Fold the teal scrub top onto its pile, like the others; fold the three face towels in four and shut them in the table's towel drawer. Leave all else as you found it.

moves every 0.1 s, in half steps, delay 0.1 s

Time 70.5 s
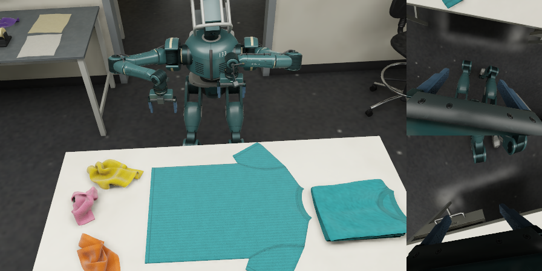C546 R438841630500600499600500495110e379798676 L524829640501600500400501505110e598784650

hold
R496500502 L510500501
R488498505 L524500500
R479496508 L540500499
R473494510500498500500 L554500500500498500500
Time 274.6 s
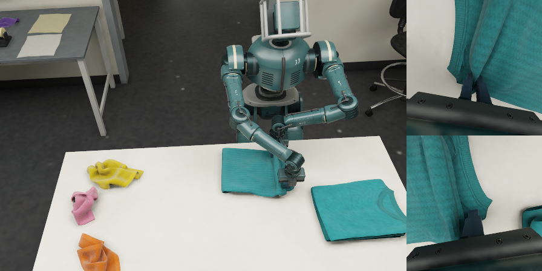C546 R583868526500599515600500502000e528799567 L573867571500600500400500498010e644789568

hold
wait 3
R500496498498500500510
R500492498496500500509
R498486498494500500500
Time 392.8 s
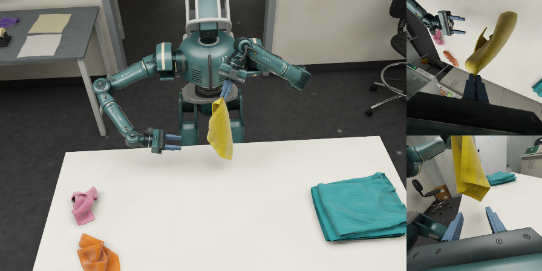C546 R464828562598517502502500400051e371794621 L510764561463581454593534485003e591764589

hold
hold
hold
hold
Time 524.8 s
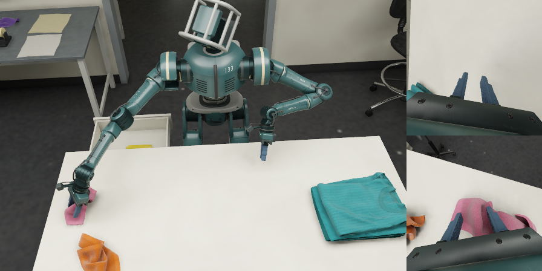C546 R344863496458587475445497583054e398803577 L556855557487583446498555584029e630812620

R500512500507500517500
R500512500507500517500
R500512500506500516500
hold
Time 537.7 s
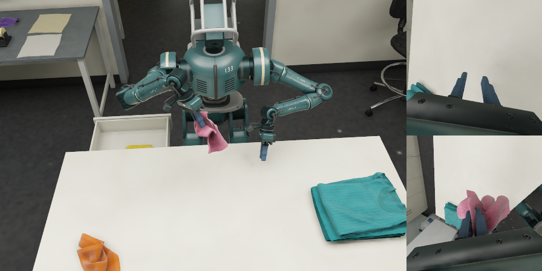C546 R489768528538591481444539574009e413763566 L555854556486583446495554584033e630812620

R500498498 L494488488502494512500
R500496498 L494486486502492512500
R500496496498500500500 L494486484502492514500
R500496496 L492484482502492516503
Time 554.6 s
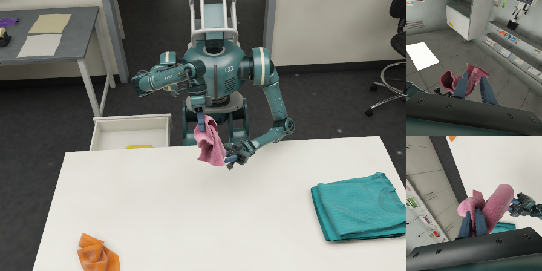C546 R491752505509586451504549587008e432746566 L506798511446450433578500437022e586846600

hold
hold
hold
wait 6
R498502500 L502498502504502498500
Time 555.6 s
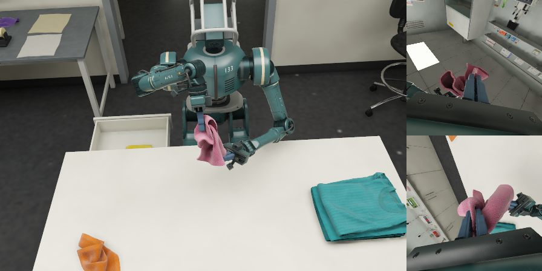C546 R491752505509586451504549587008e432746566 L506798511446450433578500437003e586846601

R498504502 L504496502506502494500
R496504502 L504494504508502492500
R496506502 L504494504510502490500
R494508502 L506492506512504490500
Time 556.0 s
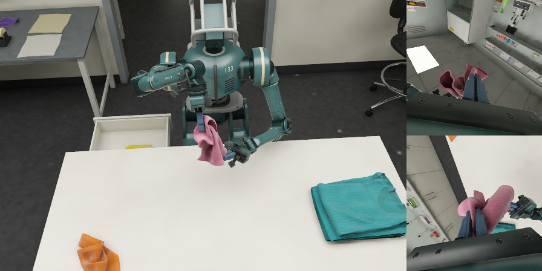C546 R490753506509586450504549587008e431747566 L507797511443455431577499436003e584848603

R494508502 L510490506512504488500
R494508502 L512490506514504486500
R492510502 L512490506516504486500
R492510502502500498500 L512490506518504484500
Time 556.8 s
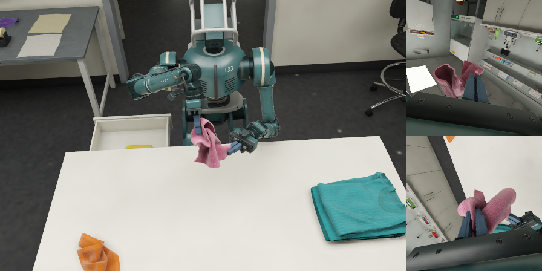C546 R487757507510587451504549587008e426750565 L512793514433486427573499432003e570852606

R488514504 L518484512522506478500
R490514504 L518484512524506479500
R490514504e482502506 L518484512524506479500
R490514504e484502506 L518482514524506479500
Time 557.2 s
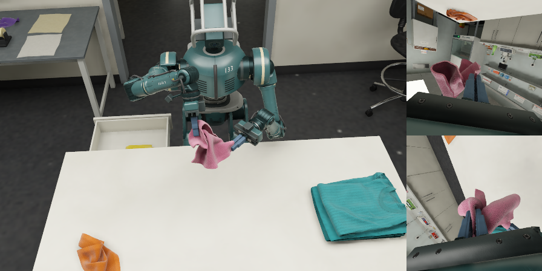C546 R485760507510587451504549587008e423752565 L516789517430509430571499429003e575846596

R488514504 L518482514524508479500
R492518506 L512482514523508476500
R494520508 L506480512521508474500
R494522510 L502476512521508474500
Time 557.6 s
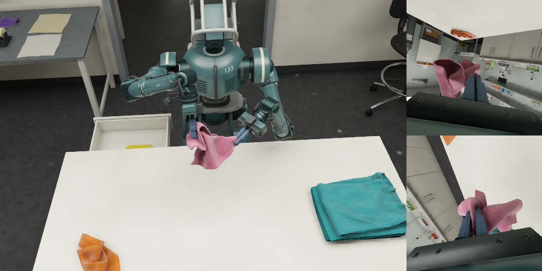C546 R483764508510587451504549587008e420753566 L519786519430532436567500426003e581835584

R496522510 L502474512521508476500
R496522510 L502476514521506476500
R496522510 L502476514521506476500
R494524508 L502476514521508474500e515418462
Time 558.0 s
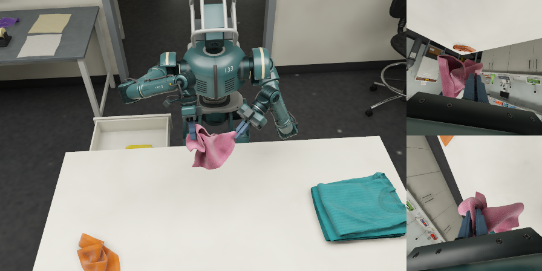C546 R482768510510587451504549587008e416756567 L520781522435553445564499423003e583821573

R494524508 L504474514521508474500e523410468
R496522510 L506474514521508476500e521408474
R496522510 L504476516519508476500e514416480
R496520508502500498500 L502480512513510474500e512424486
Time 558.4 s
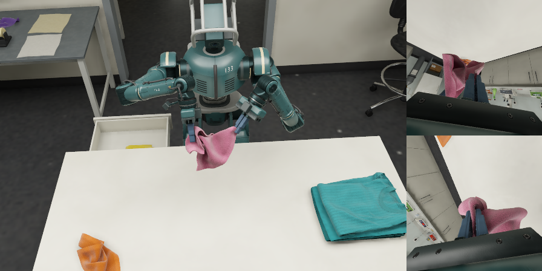C546 R481773512510587451504549587008e413758567 L520776525444572458560500420003e586803566

R496518506504500496500 L498486510505514474500e510434492
R496516506506500496500 L496492508499516474500e510436496
R496516508506500496500 L496494508497516474500e508440498
R498514508504500496500e494504502 L496494508497518472500e502442498
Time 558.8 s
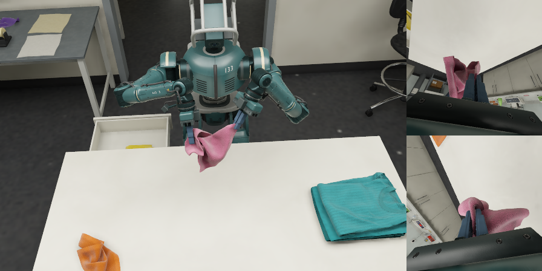C546 R480777513512588454504546589008e411761567 L520773527456583465552491415003e588788564

R498514506504500494500e490510504 L496492508497518472500e500444498
R496514506506498494500 L496492508497518472500e498442502
R496516506506498494500 L496494506497516474500e492442502
R496516506506500496500 L494494506495516474500e492446504
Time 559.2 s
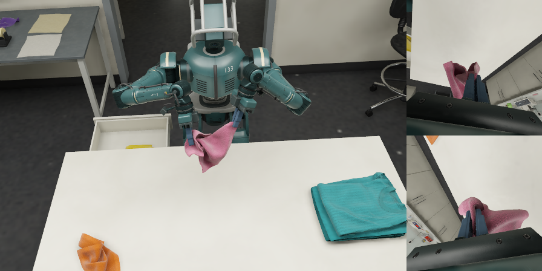C546 R479780515516589457505543590008e409763568 L519772528470590468538480410003e588775564

R498516506506500496500 L496494506495516474500e492448506
R498514506506500496500 L496492506497516476500e488448506
R496512506504498496500 L496492506498516478500e490452508
R496512504504498496500 L496494504496514478500e492454510
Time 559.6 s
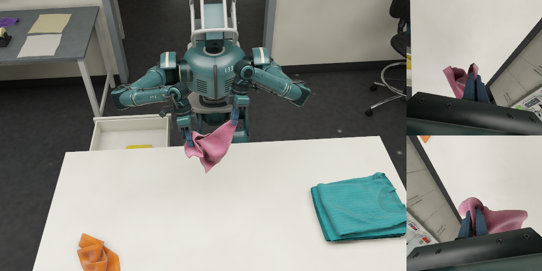C546 R479783516518590460505540592008e407765568 L518770530483593468523472407003e586764565

R498512504504500496500 L498494504496512480500e494456512
R498510504504500498500 L498494504496510482500
R498508504504500498500 L498496504498510484500e490472508
R498508504504500498500 L498496502498510486500
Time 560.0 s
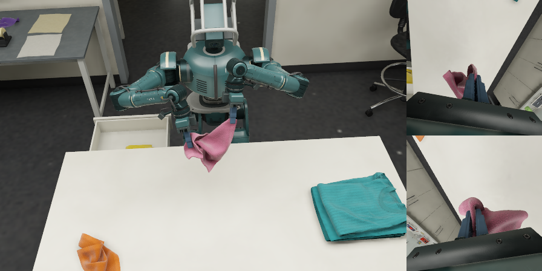C546 R478786517520590462505538592008e405767569 L518769530494594467511468406003e584756567

R498508504504500498500 L498496502498508488500e492474508
R500506504504500498500 L498496502498506490500
R500504502 L500496502498506492500e496478508
hold
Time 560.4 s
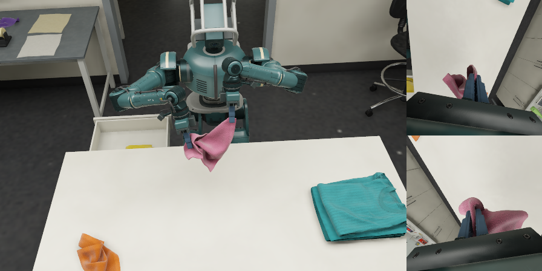C546 R478787517522591464505536593008e405768569 L518769531500594466504466406003e582751568

L500500500500502498500
hold
hold
hold
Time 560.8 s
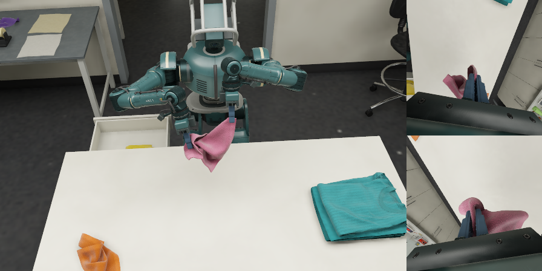C546 R478787517522591464506536593008e405768569 L518769531501594466502466406003e582749569

hold
R500500502
R498500502
hold
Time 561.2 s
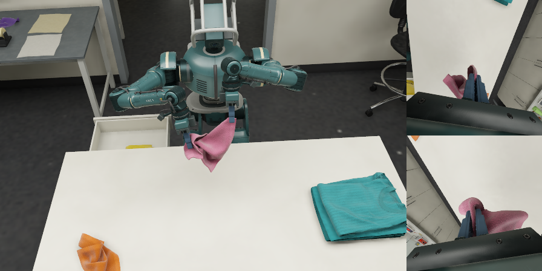C546 R478787518522591464505536593008e405768569 L518769531501594466502466406003e582749569

hold
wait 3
R500500500500500500535
hold
hold
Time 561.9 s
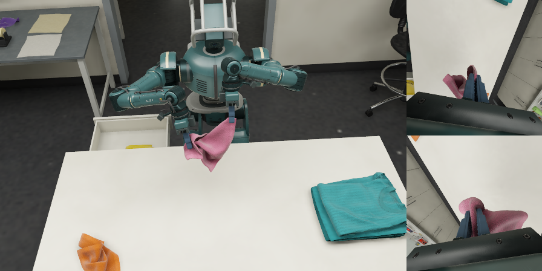C546 R477787518522591464505536593017e404768569 L518769531501594466502466406003e582749569

hold
hold
hold
R500500500500500500503
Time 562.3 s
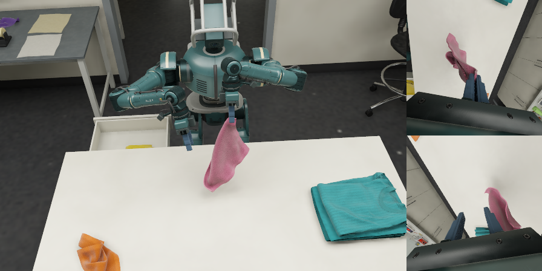C546 R477787518522591464506536593043e404768569 L518769531501594466502466406003e582749569

hold
hold
hold
hold
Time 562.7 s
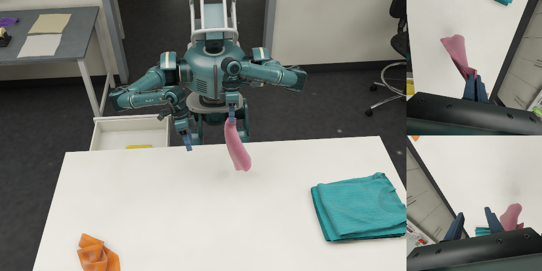C546 R477787518522591464506536593046e404768569 L518769531501594466502466406003e582749569

hold
hold
hold
R492490500502498498500
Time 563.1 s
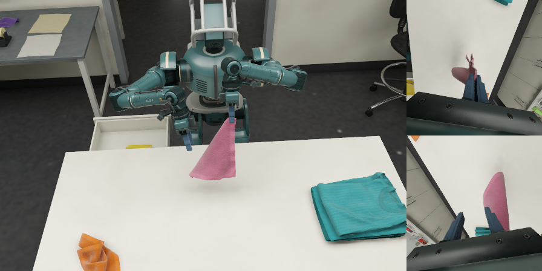C546 R477787518522591464506536593046e404768569 L518769531501594466502466406003e582749569

R480480500502498494503
R466478501502498490500
R454484505500498488500
R448494509498498486500
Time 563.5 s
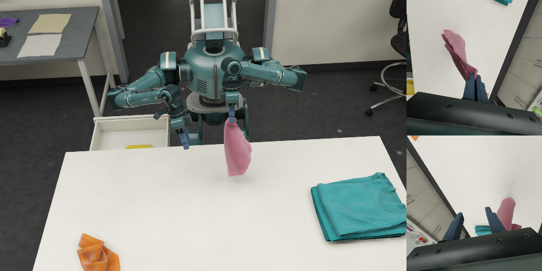C546 R474784518526590465506534594049e401769571 L518769531501594466502466406003e582749569

R446502515498496482500
R446508517498496480500
R446508515496498482500
R454506511498498484500
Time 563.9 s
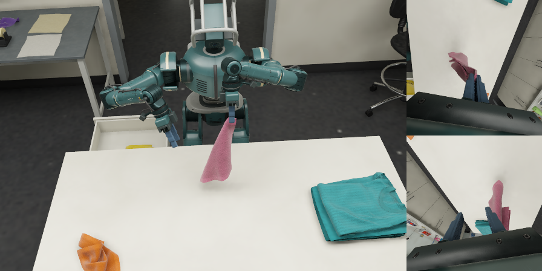C546 R462784520537586465508535593049e390774580 L518769531501594466502466406003e582749569

R466504509498498488500
R482504506
hold
hold
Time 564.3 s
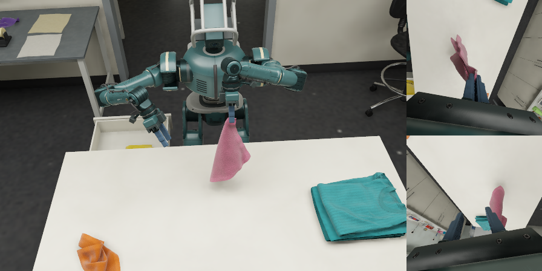C546 R455785522545582464510536593049e383778588 L518769531501594466502466406003e582749569

hold
hold
hold
hold
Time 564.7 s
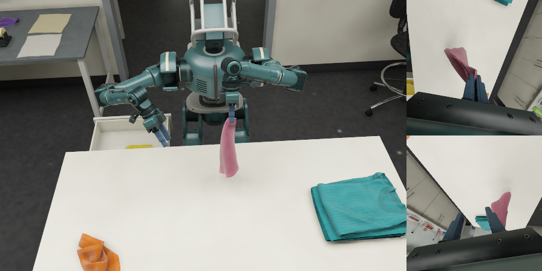C546 R455785522545582464510536593049e383778588 L518769531501594466502466406003e582749569

hold
hold
hold
hold
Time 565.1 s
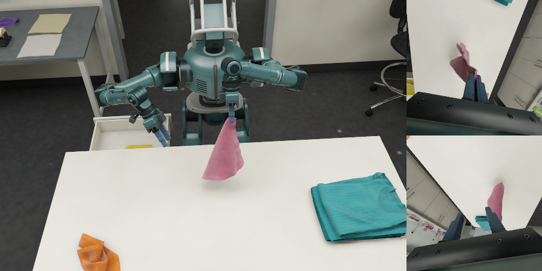C546 R455785522545582464510536593049e384778588 L518769531501594466502466406003e582749569

hold
hold
hold
hold
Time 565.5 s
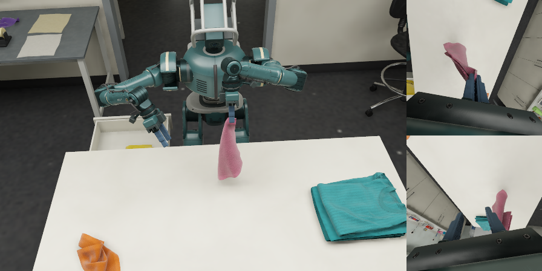C546 R455785522545582464510536593049e384778588 L518769531501594466502466406003e582749569

hold
hold
hold
hold
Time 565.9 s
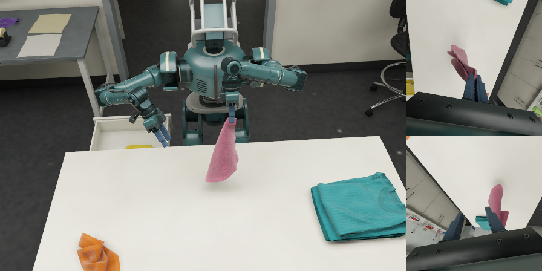C546 R455785522545582464510536593049e384778588 L518769531501594466502466406003e582749569

hold
hold
hold
hold
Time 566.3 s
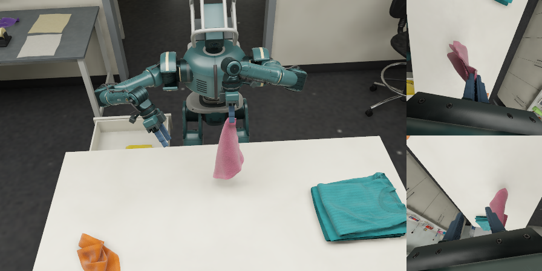C546 R455785522545582464510536593049e384778588 L518769531501594466502466406003e582749569

hold
hold
hold
hold
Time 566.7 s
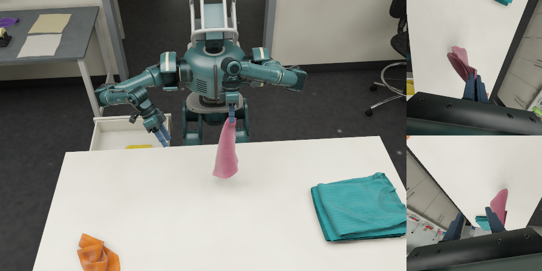C546 R455785522545582464510536593049e384778588 L518769531501594466502466406003e582749569

hold
hold
hold
hold
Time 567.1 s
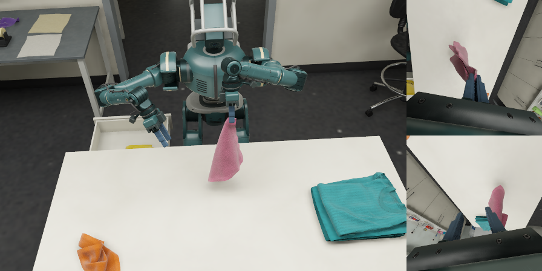C546 R455785522545582464510536593049e384778588 L518769531501594466502466406003e582749569

hold
hold
hold
hold
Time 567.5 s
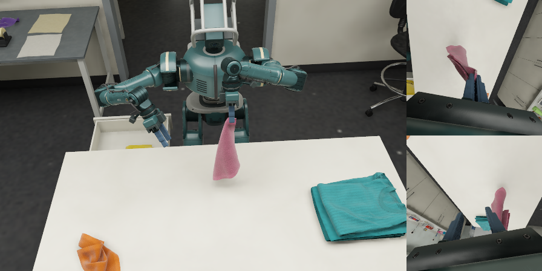C546 R455785522545582464510536593049e384778588 L518769531501594466502466406003e582749569

hold
hold
hold
hold
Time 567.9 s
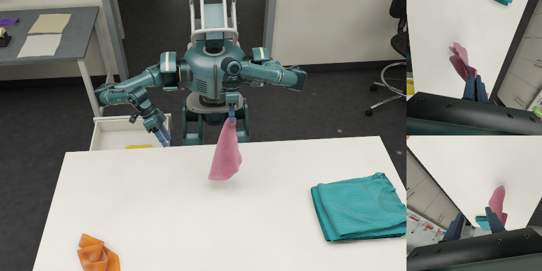C546 R455785522545582464510536593049e384778588 L518769531501594466502466406003e582749569

hold
hold
hold
hold
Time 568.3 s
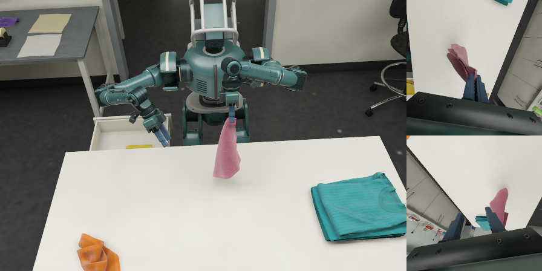C546 R455785522545582464510536593049e384778588 L518769531501594466502466406003e582749569

hold
hold
hold
hold
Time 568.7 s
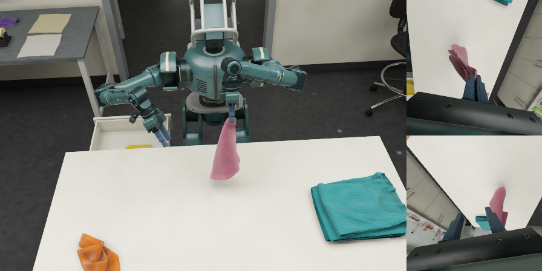C546 R455785522545582464510536593049e384778588 L518769531501594466502466406003e582749569

hold
hold
hold
hold
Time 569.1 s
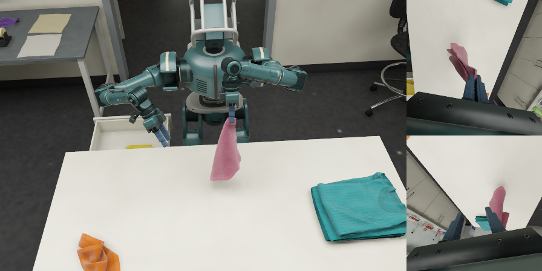C546 R455785522545582464510536593049e384778588 L518769531501594466502466406003e582749569

hold
hold
hold
hold
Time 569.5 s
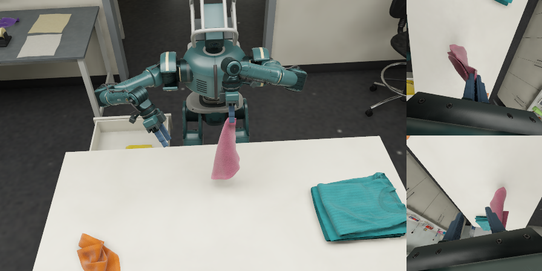C546 R455785522545582464510536593049e384778588 L518769531501594466502466406003e582749569

hold
hold
hold
hold
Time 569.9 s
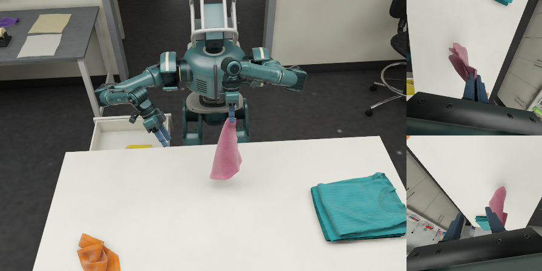C546 R455785522545582464510536593049e384778588 L518769531501594466502466406003e582749569

hold
hold
hold
hold
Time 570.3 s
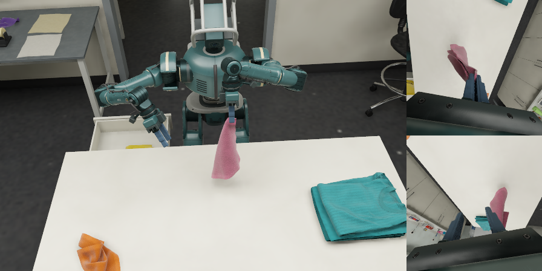C546 R455785522545582464510536593049e384778588 L518769531501594466502466406003e582749569

hold
hold
hold
hold
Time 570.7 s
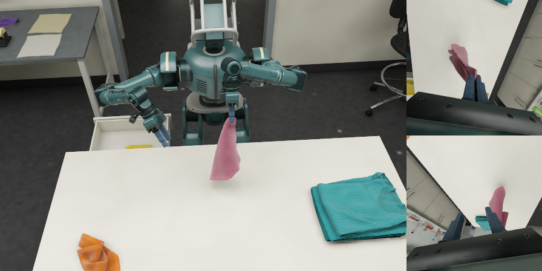C546 R455785522545582464510536593049e384778588 L518769531501594466502466406003e582749569

hold
hold
hold
hold
